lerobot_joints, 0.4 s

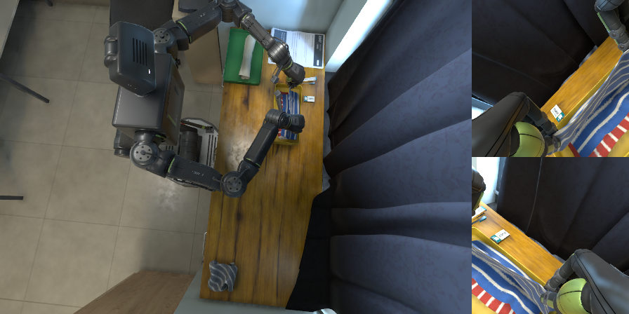R joints 84 17 -86 82 -125 66 -114, 589 21 895, -2 15 -99, 99 13 -1, 0, tips 15 41 125, 18 51 126, 4 48 125, -13 47 122, -27 49 110. L joints 82 47 -84 95 60 -62 40, 587 211 894, 1 4 -100, -98 21 0, 0, tips 15 -39 125, 21 -50 126, 4 -47 125, -12 -47 122, -28 -49 109. Torso joints 356. Base. Camera 367 -360 1922, -2 20 -98, 100 8 0
{"right_j1.pos": 83.9, "right_j2.pos": 17.1, "right_j3.pos": -85.9, "right_j4.pos": 82.5, "right_j5.pos": -125.0, "right_j6.pos": 66.4, "right_j7.pos": -113.7, "right_grip.pos": 0, "right_thumb_x.pos": 14.8, "right_thumb_y.pos": 41.0, "right_thumb_z.pos": 125.3, "right_index_x.pos": 18.3, "right_index_y.pos": 51.2, "right_index_z.pos": 125.7, "right_middle_x.pos": 3.8, "right_middle_y.pos": 47.6, "right_middle_z.pos": 124.6, "right_ring_x.pos": -12.7, "right_ring_y.pos": 46.7, "right_ring_z.pos": 121.8, "right_little_x.pos": -27.1, "right_little_y.pos": 49.3, "right_little_z.pos": 109.5, "left_j1.pos": 82.5, "left_j2.pos": 47.5, "left_j3.pos": -83.5, "left_j4.pos": 94.6, "left_j5.pos": 60.3, "left_j6.pos": -62.3, "left_j7.pos": 39.7, "left_grip.pos": 0, "left_thumb_x.pos": 14.5, "left_thumb_y.pos": -39.2, "left_thumb_z.pos": 125.2, "left_index_x.pos": 20.5, "left_index_y.pos": -50.2, "left_index_z.pos": 125.5, "left_middle_x.pos": 4.1, "left_middle_y.pos": -46.7, "left_middle_z.pos": 125.2, "left_ring_x.pos": -12.0, "left_ring_y.pos": -47.4, "left_ring_z.pos": 122.0, "left_little_x.pos": -27.9, "left_little_y.pos": -49.3, "left_little_z.pos": 108.9, "t1.pos": 355.9, "forward.pos": 0.0, "left.pos": 0.0, "turn_left.pos": 0.0}

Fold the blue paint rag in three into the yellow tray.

{"right_j1.pos": 82.1, "right_j2.pos": 18.7, "right_j3.pos": -87.2, "right_j4.pos": 87.4, "right_j5.pos": -128.1, "right_j6.pos": 66.7, "right_j7.pos": -109.5, "right_grip.pos": 0, "right_thumb_x.pos": 17.0, "right_thumb_y.pos": 65.9, "right_thumb_z.pos": 115.1, "right_index_x.pos": 19.4, "right_index_y.pos": 36.2, "right_index_z.pos": 119.8, "right_middle_x.pos": 4.6, "right_middle_y.pos": 42.9, "right_middle_z.pos": 122.6, "right_ring_x.pos": -12.7, "right_ring_y.pos": 46.7, "right_ring_z.pos": 121.8, "right_little_x.pos": -27.1, "right_little_y.pos": 49.3, "right_little_z.pos": 109.5, "left_j1.pos": 80.1, "left_j2.pos": 49.8, "left_j3.pos": -84.1, "left_j4.pos": 99.4, "left_j5.pos": 57.2, "left_j6.pos": -61.7, "left_j7.pos": 43.1, "left_grip.pos": 0, "left_thumb_x.pos": 17.5, "left_thumb_y.pos": -64.3, "left_thumb_z.pos": 114.8, "left_index_x.pos": 19.4, "left_index_y.pos": -35.7, "left_index_z.pos": 119.7, "left_middle_x.pos": 4.6, "left_middle_y.pos": -41.5, "left_middle_z.pos": 122.3, "left_ring_x.pos": -12.0, "left_ring_y.pos": -47.4, "left_ring_z.pos": 122.0, "left_little_x.pos": -27.8, "left_little_y.pos": -49.2, "left_little_z.pos": 108.9, "t1.pos": 355.9, "forward.pos": 0.1, "left.pos": 0.0, "turn_left.pos": 0.0}
